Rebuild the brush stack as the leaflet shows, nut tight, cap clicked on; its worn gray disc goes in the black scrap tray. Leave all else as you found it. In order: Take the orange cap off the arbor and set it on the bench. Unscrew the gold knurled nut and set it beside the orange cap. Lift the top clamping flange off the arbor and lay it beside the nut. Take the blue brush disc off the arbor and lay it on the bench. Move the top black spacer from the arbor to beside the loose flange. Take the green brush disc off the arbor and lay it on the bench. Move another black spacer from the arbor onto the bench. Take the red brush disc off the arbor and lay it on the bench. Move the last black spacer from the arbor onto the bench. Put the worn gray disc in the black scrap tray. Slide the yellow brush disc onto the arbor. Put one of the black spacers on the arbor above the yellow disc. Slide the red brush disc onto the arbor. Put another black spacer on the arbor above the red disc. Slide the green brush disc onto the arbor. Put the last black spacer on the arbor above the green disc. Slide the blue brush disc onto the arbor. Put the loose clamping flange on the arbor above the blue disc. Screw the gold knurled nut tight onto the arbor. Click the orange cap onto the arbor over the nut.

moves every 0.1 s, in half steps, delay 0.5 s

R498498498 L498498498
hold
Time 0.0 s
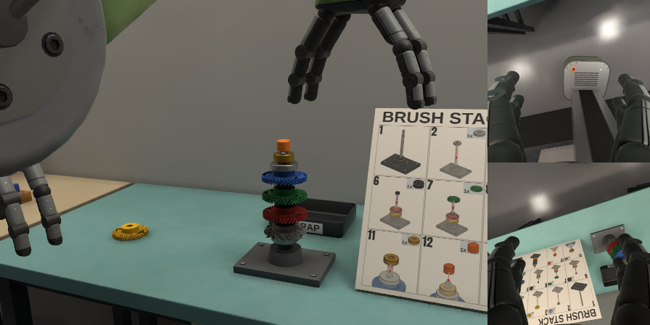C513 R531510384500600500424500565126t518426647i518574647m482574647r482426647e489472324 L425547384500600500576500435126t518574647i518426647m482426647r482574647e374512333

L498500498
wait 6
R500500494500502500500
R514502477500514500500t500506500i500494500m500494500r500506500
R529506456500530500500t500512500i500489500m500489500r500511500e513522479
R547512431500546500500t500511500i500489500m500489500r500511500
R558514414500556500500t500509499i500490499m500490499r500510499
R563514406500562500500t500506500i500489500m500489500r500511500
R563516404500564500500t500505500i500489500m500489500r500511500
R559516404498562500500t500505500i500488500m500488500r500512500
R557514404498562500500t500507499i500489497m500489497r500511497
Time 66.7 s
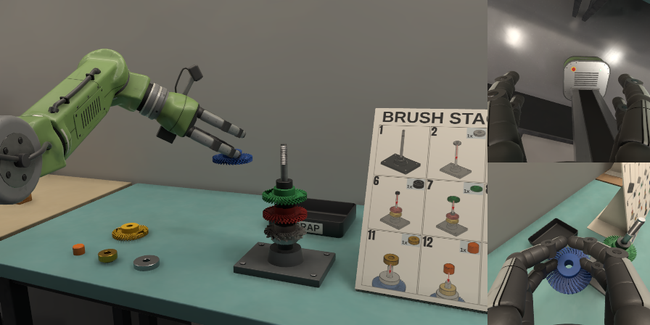C513 R492538461583550523527500404000t518491643i518506642m482522647r482478646e425524373 L333547414500600500599500489126t518574647i518426647m482426647r482574647e320512343

R453564549502480502500
R457564545502482502500
R470562532502486500500
R481560519502490500500r500514496
R491552507t500495502i500506502m500491497r500509498
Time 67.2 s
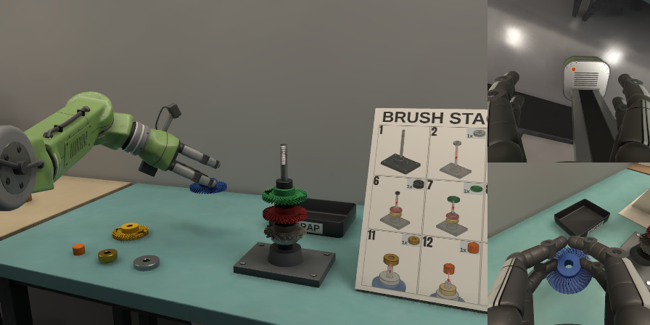C513 R478556476579550537543499410000t518491643i518506642m482522647r482478646e422527377 L333547414500600500599500489126t518574647i518426647m482426647r482574647e320512343

R498540500t500485503i500517503m500501499r500499499
R500522496t500479503i500523504m500509500r500492500
Rt500483502i500519503m500510500r500491500
R500502496i500511501m500510500r500491500
Rt500497500m500508500r500493500
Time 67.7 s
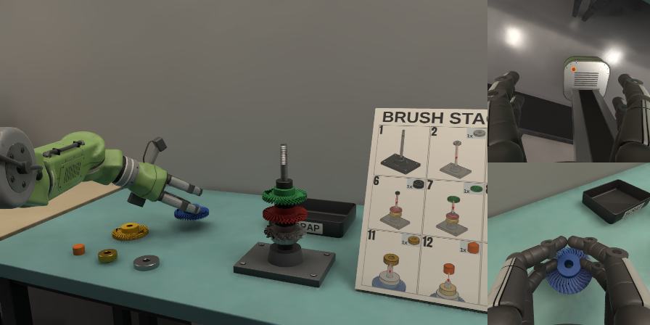C513 R468573487573550547554500416000t518491643i518506642m482522647r482478646e420528382 L333547414500600500599500489126t518574647i518426647m482426647r482574647e320512343

R500498496
R497482490
R493460479500504500500r500498501
R505444462500510500500m500498500r500502500
R520438445500516500500m500497500r500503500
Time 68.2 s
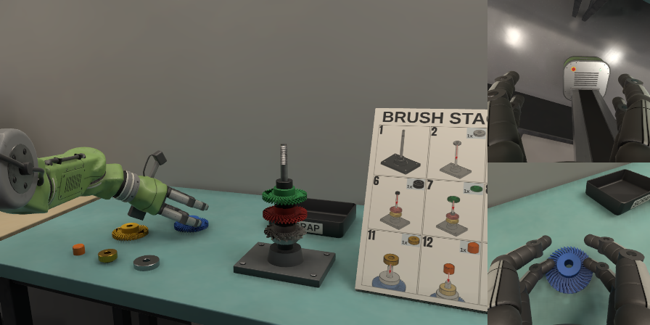C513 R468579488572549548555500417044t518469647i518530647m482530646r482470646e420528383 L333547414500600500599500489126t518574647i518426647m482426647r482574647e320512343

R537442434500522500500
R547448429500526500500
R551450427498528498500
R551450427498528498500t500503500i500497500m500498500r500502500
R553450427500528500500t500502500
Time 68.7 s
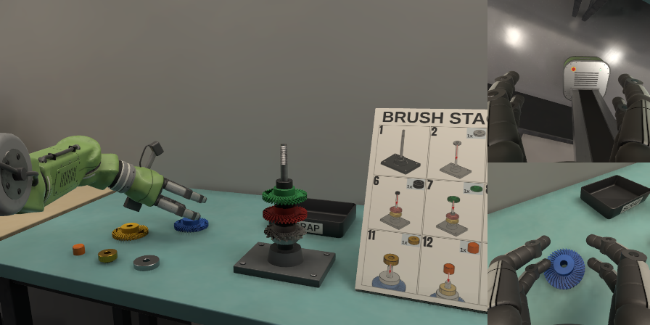C513 R468572483574550545552500415047t518468647i518531647m482535646r482465647e420529378 L333547414500600500599500489126t518574647i518426647m482426647r482574647e320512343

R553448427500528500500t500506499i500492499m500492499r500508499
R551448425498528498500t500502500i500498500m500496500r500503500
R551450425498530498500t500504499i500495499m500496499r500504499
R551452427500530500500t500499501i500502501m500501501r500499501
R553454431500526500500
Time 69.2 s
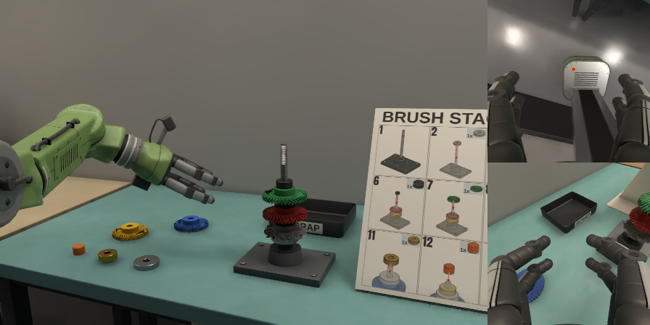C513 R481556462582550527531500405044t518470647i518530647m482531646r482469646e422529368 L333547414500600500599500489126t518574647i518426647m482426647r482574647e320512343

R558472444498520498500
R561490462498514498500i500501500
R560506480500508500500
R555516492500504500500t500504500i500496500m500496500r500503500
R546520495t500510500i500491500m500491500r500509500
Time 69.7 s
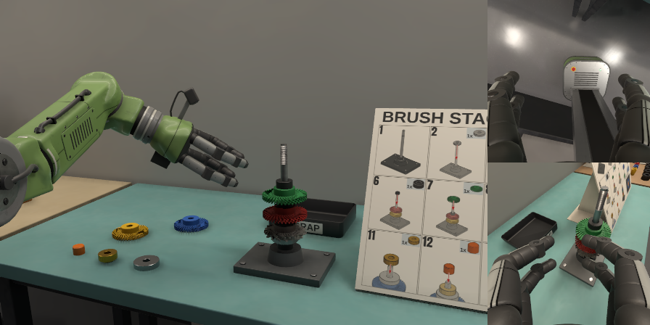C513 R494544444586550508508500400035t518474646i518525646m482527646r482473646e425527365 L333547414500600500599500489126t518574647i518426647m482426647r482574647e320512343

R536516496t500507500i500494500m500493500r500507500
R520506497t500506498i500493498m500492498r500508498
Rt500503500i500497500m500497500r500503500
Rt500501500i500499500m500499500r500501500
Rt500503499i500495499m500494498r500506498
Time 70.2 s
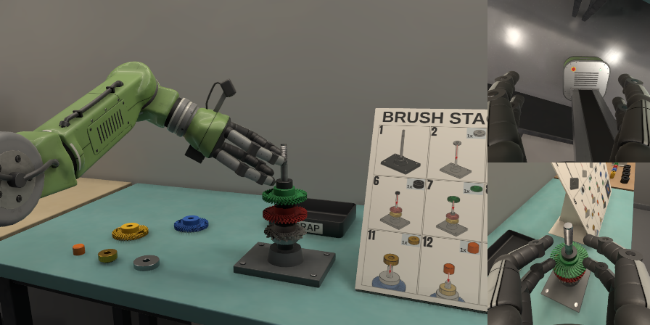C513 R510543435586550497497500400038t518473647i518527647m482527647r482473647e429526366 L333547414500600500599500489126t518574647i518426647m482426647r482574647e320512343

Rt500507497i500490496m500489496r500511496
R500500498t500508497i500488496m500486495r500514495
Ri500492497
hold
hold
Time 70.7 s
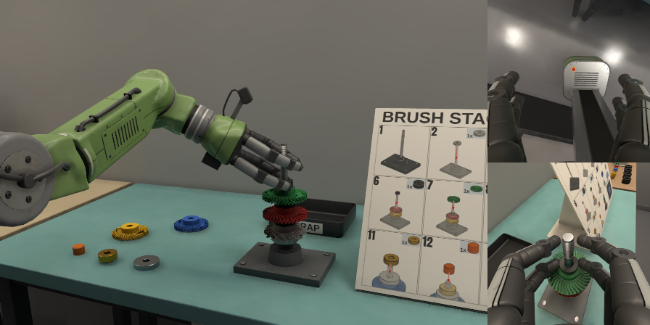C513 R515545435586550497497500400020t518482647i518519647m482520647r482480647e431527367 L333547414500600500599500489126t518574647i518426647m482426647r482574647e320512343

hold
R498476498
R498450498
R498434498
R498430498
R498426498
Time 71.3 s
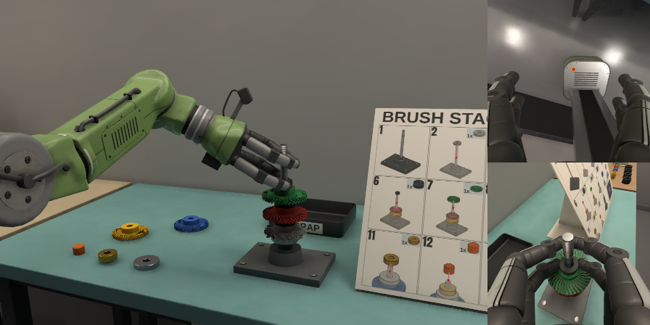C513 R515545435586550497497500400000t518491643i518507642m482518646r482481646e431527367 L333547414500600500599500489126t518574647i518426647m482426647r482574647e320512343

R490430499
R460452503
R429480507
R417520506
R421552507
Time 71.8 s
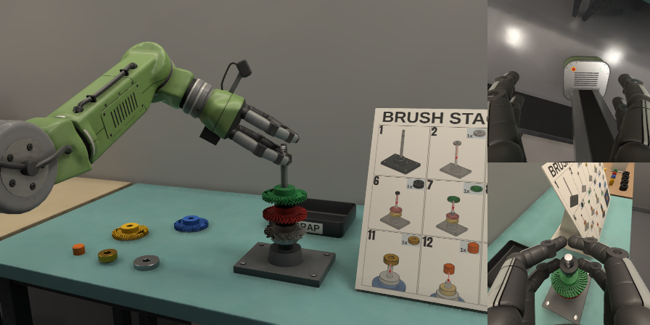C513 R515531435586550498498500400000t518491643i518507642m482518646r482481646e432522369 L333547414500600500599500489126t518574647i518426647m482426647r482574647e320512343

R431576505
R440586504
R446588504
R448588502
R450590503
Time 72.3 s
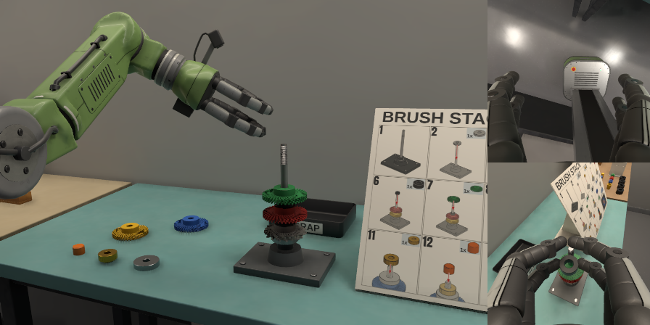C513 R502525436586550498498500400000t518491643i518507642m482518646r482481646e428521369 L333547414500600500599500489126t518574647i518426647m482426647r482574647e320512343

R450590503
R450586503
R454584503
R464580502
R478572500i500501500m500488496r500512496
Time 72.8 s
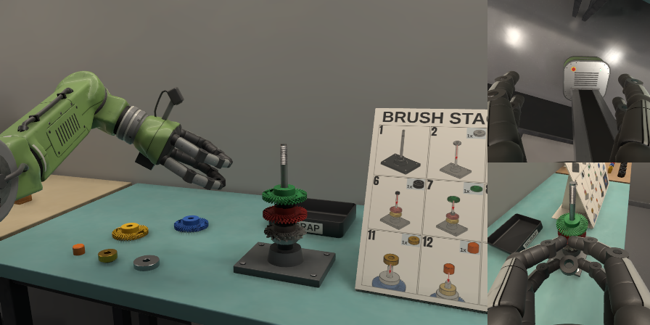C513 R486547438587550497497500400000t518491643i518507642m482518646r482481646e422528364 L333547414500600500599500489126t518574647i518426647m482426647r482574647e320512343

R490558499t500495501i500505501m500493497r500507497
R496544498t500488503i500514504m500502500r500498500
R498524498t500483503i500519504m500508500r500492500
Ri500516503m500509501r500491501
Rm500509500r500491501
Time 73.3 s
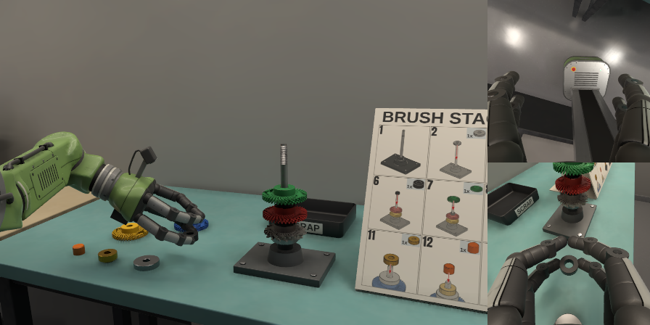C513 R473571439587550497497499400000t518491643i518507642m482518646r482481646e419532364 L333547414500600500599500489126t518574647i518426647m482426647r482574647e320512343

Rr500492501
R500498500t500498500i500503500m500507500r500492501
R496480500t500496500i500504500m500508501r500489501
R494456498t500496500i500504500m500504501r500489501
R510436495m500499500r500498500
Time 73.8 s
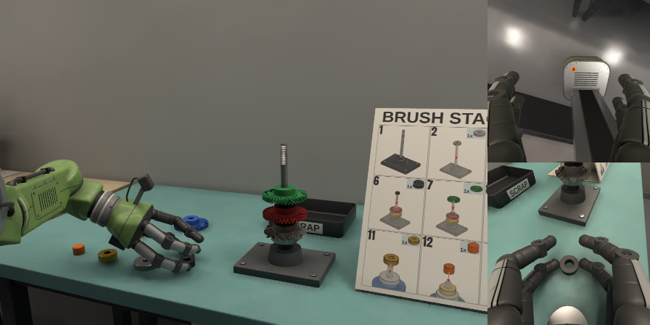C513 R472581439587550497497500400033t518475646i518524646m482524646r482477646e418534366 L333547414500600500599500489126t518574647i518426647m482426647r482574647e320512343

R531424492r500503500e509482491
R551424489e513482493
R565428488
R569430489
R569430491
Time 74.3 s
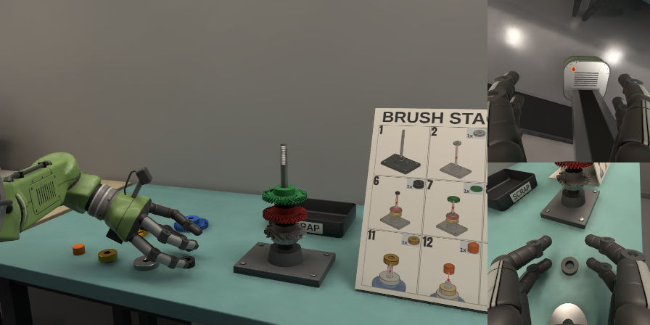C513 R471577439586550498498500400045t518470647i518530647m482534647r482465647e418533365 L333547414500600500599500489126t518574647i518426647m482426647r482574647e320512343

R569430491
R569436489
R567458491
R565484492
R561504494
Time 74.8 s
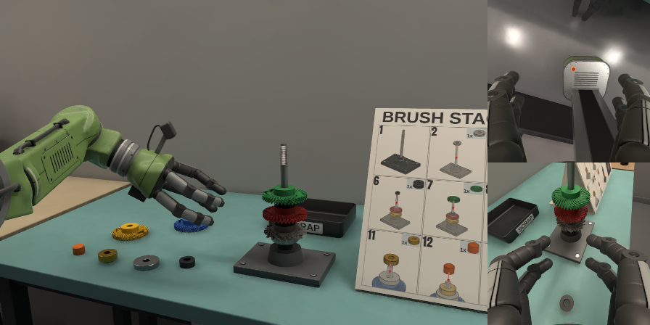C513 R485557437586551498498500400047t518469647i518531647m482532646r482468647e422529362 L333547414500600500599500489126t518574647i518426647m482426647r482574647e320512343

R552516496t500503500i500497500m500497500r500503500
R542520497t500508500i500492500m500492500r500509500
R534518498t500512500i500488500m500488500r500513500
R520508497t500512500i500488500m500488500r500513500
Rt500502499i500498499m500498499r500503499
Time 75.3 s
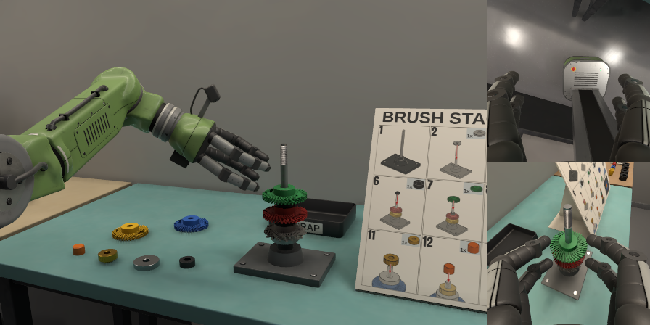C513 R504544435586551497497499400047t518469647i518531647m482532646r482468647e427527365 L333547414500600500599500489126t518574647i518426647m482426647r482574647e320512343

Rt500501498i500496498m500495498r500507497
Rt500503498i500493497m500489496r500512495
Rt500506498i500491497m500487496r500514496
Rr500513496
hold
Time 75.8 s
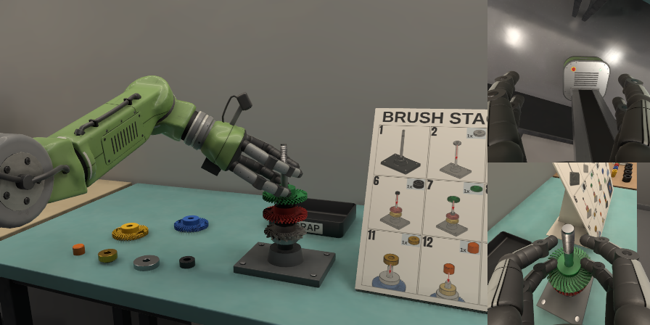C513 R515548435586550497497500400025t518480647i518521647m482523647r482477647e431527366 L333547414500600500599500489126t518574647i518426647m482426647r482574647e320512343

hold
R498480498
R498456498
R500436498
R498430498
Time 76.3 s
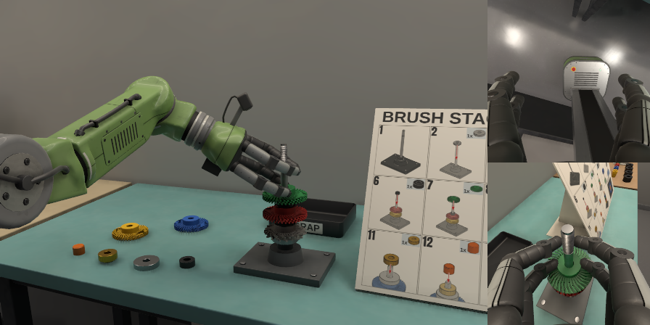C513 R515548435587550498497500400011t518485644i518512643m482523646r482478646e431527366 L333547414500600500599500489126t518574647i518426647m482426647r482574647e320512343

R498428498
R498428498
R498428504500498500500
R493434518500494500500
R483464547500484500500
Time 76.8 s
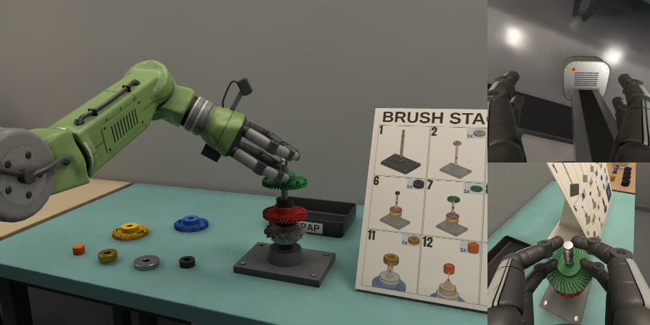C513 R515540435586550498498500400009t518486644i518511643m482522646r482478646e431525367 L333547414500600500599500489126t518574647i518426647m482426647r482574647e320512343

R473500572500476500500
R468530580500472498500
R469550578502472500500
R473564572502474500500
R475568566502474500500
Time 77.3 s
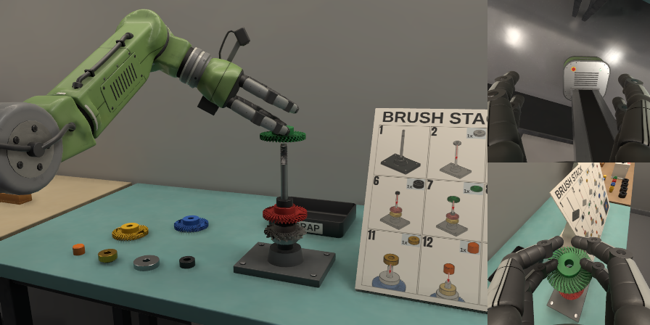C513 R514521437586550500500500400009t518486644i518511643m482522646r482478646e433519371 L333547414500600500599500489126t518574647i518426647m482426647r482574647e320512343

R476574564502474500500
R476574564502476500500
R474574564502476500500
R474572564502474500500
R476574562500474500500
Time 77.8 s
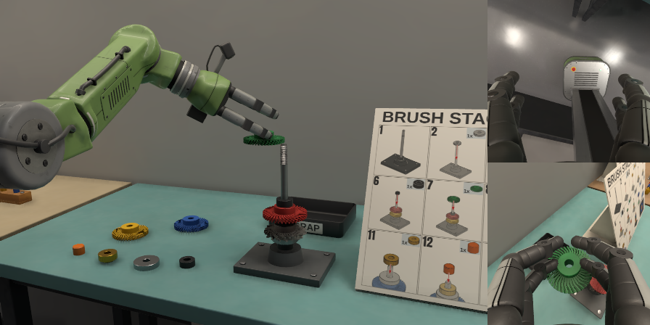C513 R506532460584550521525499403009t518486644i518511643m482522646r482478646e431521376 L333547414500600500599500489126t518574647i518426647m482426647r482574647e320512343

R476574562500476500500
R474574560502476502500
R476572556502476502500
R483570543502482500500
R488568525502488500500
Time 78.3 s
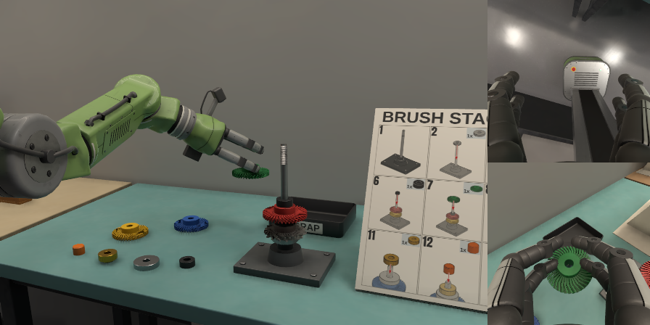C513 R501549477578550537543499410009t518486644i518511643m482522646r482478646e431524379 L333547414500600500599500489126t518574647i518426647m482426647r482574647e320512343

R491560509t500496501i500505502m500493498r500507498
R496546502t500488502i500514503m500502500r500498500
R498524498t500484502i500519503m500508500r500492500
Rt500487502i500515502m500509500r500491500
R498502496i500509501r500491500
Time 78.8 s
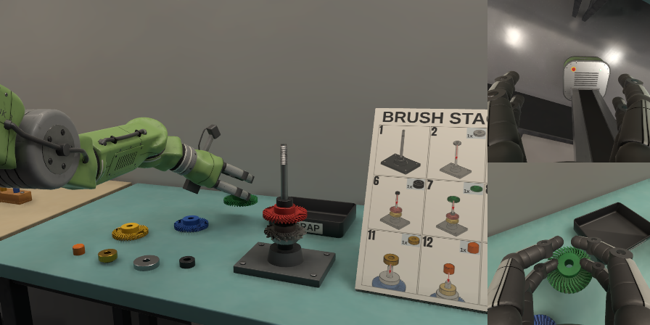C513 R495569493570550551560499420009t518486644i518511643m482522646r482478646e432523388 L333547414500600500599500489126t518574647i518426647m482426647r482574647e320512343

Rr500493501
R498498496r500494501
R495484490m500501501
R489466479500502500500
R491450461500510500500r500501500
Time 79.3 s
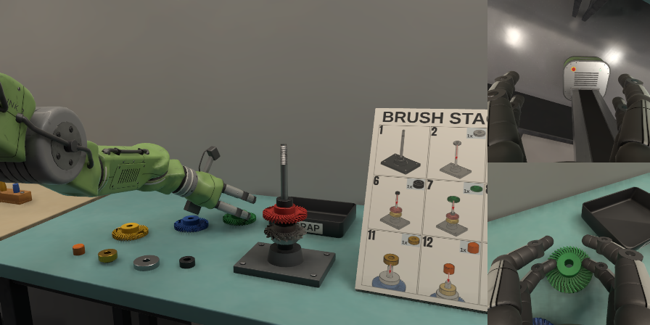C513 R494579495568550554562500421041t518471646i518528646m482528646r482473646e433523391 L333547414500600500599500489126t518574647i518426647m482426647r482574647e320512343

R494446441500518500500m500499500r500503500
R501450428500524500500
R510456418500530500500r500503500
R514460417500532498500
R514460415500532498500t500503500i500497500m500497500r500503500
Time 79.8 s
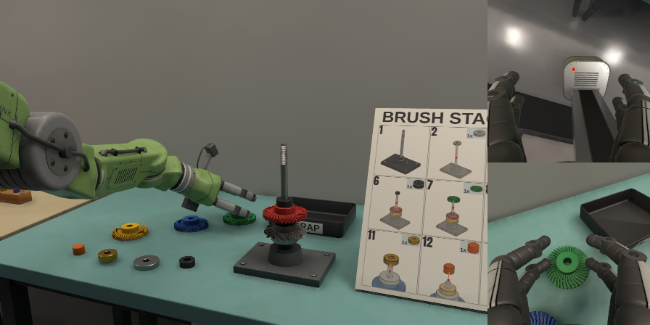C513 R493576493568550553562500421046t518469647i518531646m482532647r482465647e431525387 L333547414500600500599500489126t518574647i518426647m482426647r482574647e320512343

R512460415500532498500t500502499m500497499r500503499
R512460415498534498500t500506499i500492499m500491498r500509498
R514460415498534500500t500501500i500499500m500499500r500502500
R514460415500534500500t500504499i500495499m500495499r500505499
R516462415500532498500t500499501i500501501m500502501r500498501
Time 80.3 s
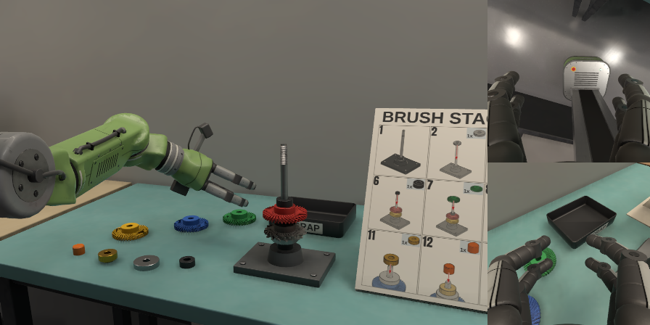C513 R494563473578550537543500410047t518469647i518531646m482532647r482468647e428529375 L333547414500600500599500489126t518574647i518426647m482426647r482574647e320512343

R520466419498530498500
R532482438498526500500
R545498459498518500500i500501500r500499500
R552510479
R549518491t500504500i500496500m500497500r500503500
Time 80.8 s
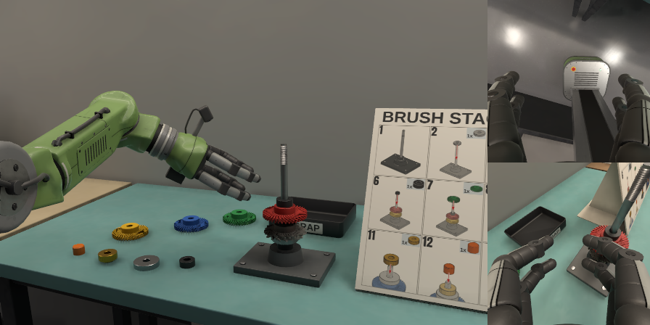C513 R498552447586550512513501401035t518474646i518525646m482525646r482475646e426529365 L333547414500600500599500489126t518574647i518426647m482426647r482574647e320512343

R542518495t500509500i500491500m500492500r500509500
R534514496t500512500i500489500m500488500r500512500
R518506497t500504499i500494499m500494499r500506499
R504500498t500502500i500498500m500499500r500501500
Rt500502499i500498499m500497499r500503499
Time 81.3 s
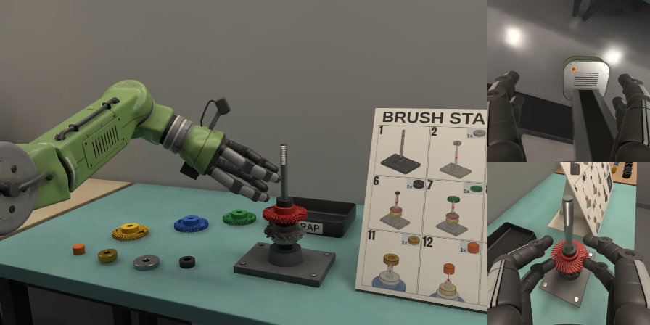C513 R507550435586550498498500400039t518472647i518527647m482527647r482473647e428529365 L333547414500600500599500489126t518574647i518426647m482426647r482574647e320512343

Rt500507499i500493498m500492498r500509498
Rt500509497i500488496m500487496r500514496
Rt500508497i500488496m500485495r500515495
Rm500486495
Ri500497499
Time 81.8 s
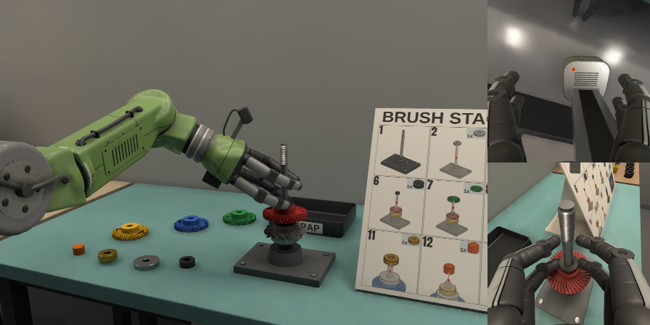C513 R515553435586550498497499400019t518482647i518517647m482520647r482480647e431529366 L333547414500600500599500489126t518574647i518426647m482426647r482574647e320512343

Rt500493503i500509504m500496500r500504500
Rr500505500
R500486498i500508503m500495500r500506499
R500466498m500493499r500507499
R502446498r500508498
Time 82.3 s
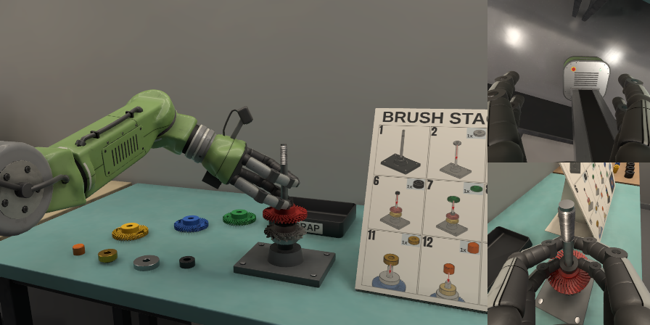C513 R515553435586550498498499400000t518492644i518505643m482518646r482481647e431529366 L333547414500600500599500489126t518574647i518426647m482426647r482574647e320512343

R502434498m500492498r500509498
R502426498m500491498r500510497
R502424498
R500426498m500490497r500511497
R500426498m500489497r500512497
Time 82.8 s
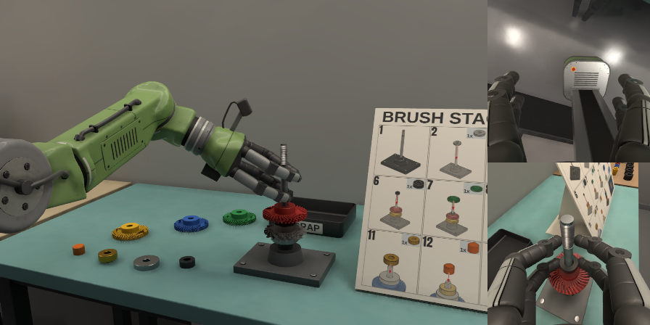C513 R515549435586550498498499400014t518485647i518514646m482519648r482481648e431528366 L333547414500600500599500489126t518574647i518426647m482426647r482574647e320512343

R491438513m500489496r500512496
R473458540500498498500m500488496r500513496
R458492557500496500500r500513495
R454532561500494500500m500487495r500514495
R458562555m500486495
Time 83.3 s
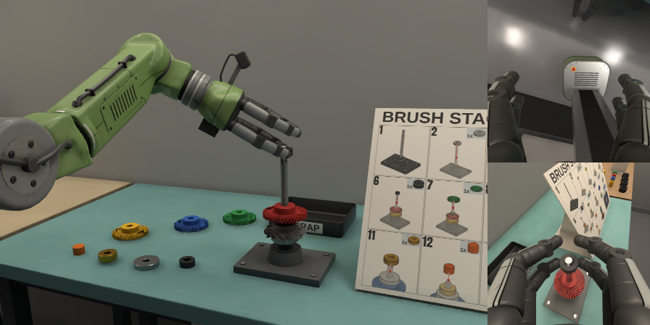C513 R515530435586550498498499400014t518485647i518515646m482519648r482481648e432523369 L333547414500600500599500489126t518574647i518426647m482426647r482574647e320512343

R467580544502496500500m500485494r500515494
R471586536502496500500
R474590532502496500500m500484494r500516494
R476590530500496500500r500516494
R476592530500494500500m500483493r500517493
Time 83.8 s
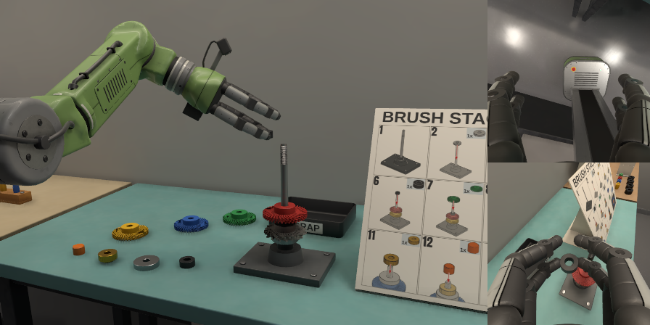C513 R506528448587550500501499400014t518485647i518515646m482519648r482482648e431519376 L333547414500600500599500489126t518574647i518426647m482426647r482574647e320512343

R476590530m500482493
R476590528502496502500r500518493
R480584523m500481492
R487576515r500519492
R493564508t500494500i500506500m500487493r500513493
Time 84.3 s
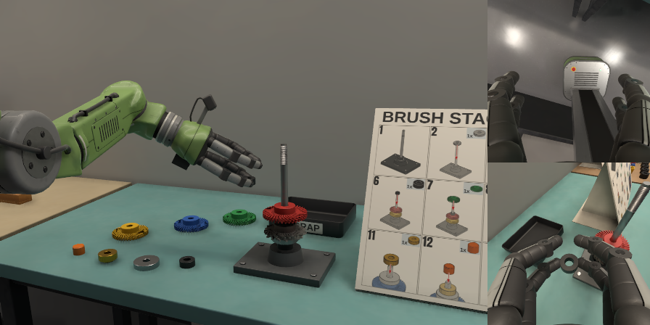C513 R498555459587549503504499400014t518485647i518515646m482519648r482482647e428523382 L333547414500600500599500489126t518574647i518426647m482426647r482574647e320512343

R496552502t500489500i500512500m500493494r500506494
R498534498t500489500i500512500m500496494r500504494
Rm500497496r500503496
R500500498500498500500m500499498r500501498
Ri500501500m500500499r500500499
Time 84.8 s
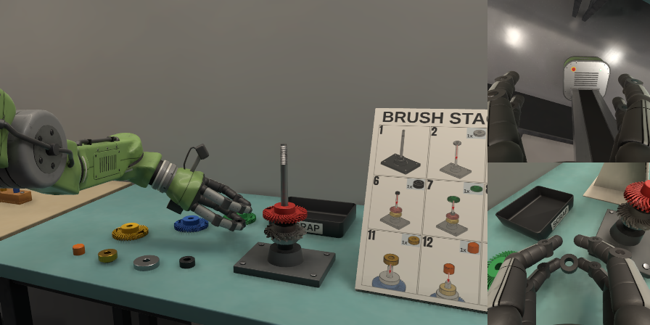C513 R494577465587550504505499400017t518483647i518516647m482518647r482482647e427523390 L333547414500600500599500489126t518574647i518426647m482426647r482574647e320512343

Rm500501501r500499501
Rm500502502r500498502
R498494496t500498500i500503500m500506502r500494502
R490476493t500496500i500504500m500509502r500490502
R485456485m500509502r500491502
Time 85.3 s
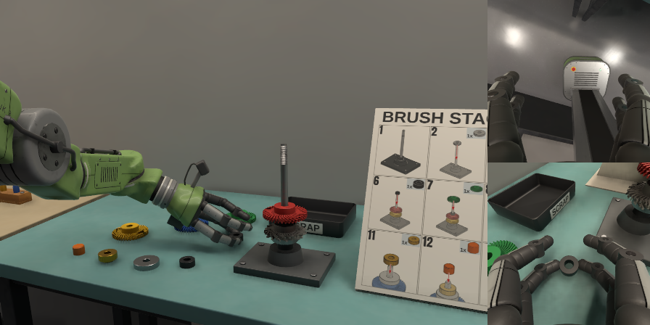C513 R494581465587550505506500400039t518472647i518528647m482520643r482480643e428523391 L333547414500600500599500489126t518574647i518426647m482426647r482574647e320512343

R492438465500502500500
R504430446500506500500
R517430431500508500500
R525434424500508498500
R527436422500508498500
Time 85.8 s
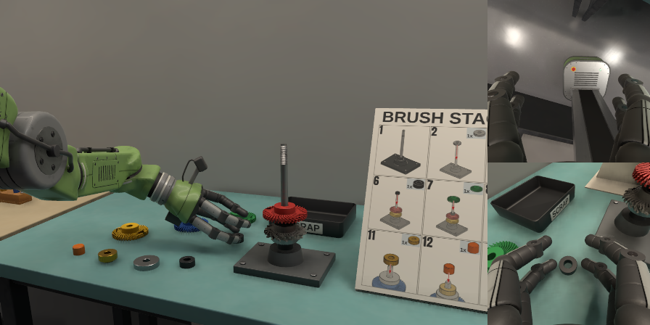C513 R492577464586550505506500400046t518469647i518531647m482528646r482471646e426525387 L333547414500600500599500489126t518574647i518426647m482426647r482574647e320512343

R529438424498508498500
R539454435498508498500
R550476449
R556498470500504500500
R555514488t500503500i500497500m500497500r500503500
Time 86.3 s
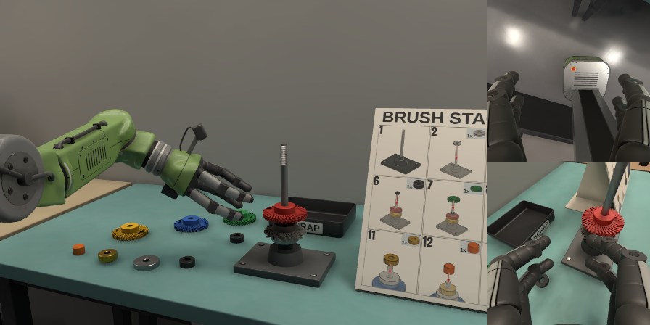C513 R496560448586550502502500400047t518468647i518531647m482531647r482469646e426528373 L333547414500600500599500489126t518574647i518426647m482426647r482574647e320512343

R548520495t500509500i500492500m500492500r500508500
R540516497t500512500i500488500m500488500r500512500
R522510498t500512500i500488500m500488500r500512500
Rt500502499i500498499m500498499r500502499
R500504496t500501499i500496498m500493498r500506498
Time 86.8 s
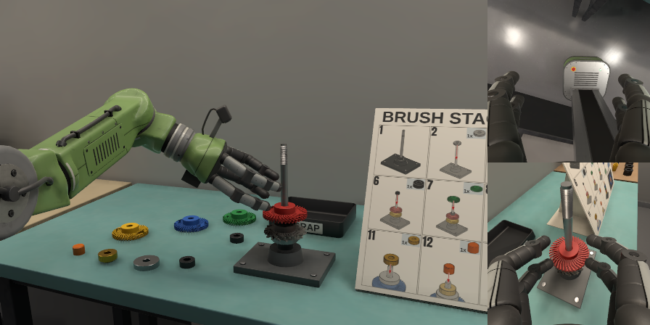C513 R508553435586551498498500400047t518469647i518531647m482531647r482469646e428529364 L333547414500600500599500489126t518574647i518426647m482426647r482574647e320512343

Rt500504498i500493497m500489496r500511496
Rt500506498i500491497m500487496r500513496
Rm500488496
hold
hold
